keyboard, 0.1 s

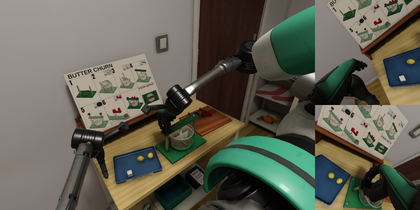R -3 455 552, -1 100 0, -31 0 95, 22, tips 12 33 123, 25 68 125, 6 73 125, -10 41 57, -21 41 52. L -241 476 412, 0 100 0, 60 0 -80, 96, tips 15 12 123, 21 -106 124, 4 -106 125, -13 -107 122, -28 -104 102. Base. Camera 601, -4 52 85, 100 8 0

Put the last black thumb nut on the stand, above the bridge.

R> a1 e5 x15
